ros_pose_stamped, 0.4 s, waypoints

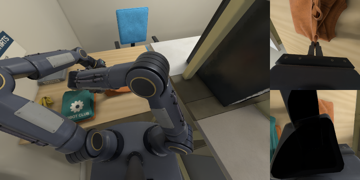R 380 137 94, 39 -35 -85, 16 -89 43, 4. L 507 163 93, 26 -39 -89, -15 89 -43, 5. Base. Head -5 58. Camera 41 -4 585, 53 -5 -85, -9 -100 0
right_pose: {position: {x: 0.3796, y: 0.1369, z: 0.0936}, orientation: {x: 0.955, y: 0.123, z: 0.177, w: 0.204}}
right_gripper: {position: 0.0038}
left_pose: {position: {x: 0.5065, y: 0.1628, z: 0.0933}, orientation: {x: -0.102, y: 0.966, z: -0.212, w: 0.111}}
left_gripper: {position: 0.0046}
base: {forward: 0.0000, left: 0.0000, turn_left: 0.000}
head: {pan: -0.086, tilt: 1.013}

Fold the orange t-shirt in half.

right_pose: {position: {x: 0.3779, y: 0.1462, z: 0.0633}, orientation: {x: 0.949, y: 0.125, z: 0.178, w: 0.229}}
right_gripper: {position: 0.0000}
left_pose: {position: {x: 0.5047, y: 0.1710, z: 0.0620}, orientation: {x: -0.104, y: 0.960, z: -0.236, w: 0.105}}
left_gripper: {position: 0.0000}
base: {forward: 0.0000, left: 0.0001, turn_left: 0.000}
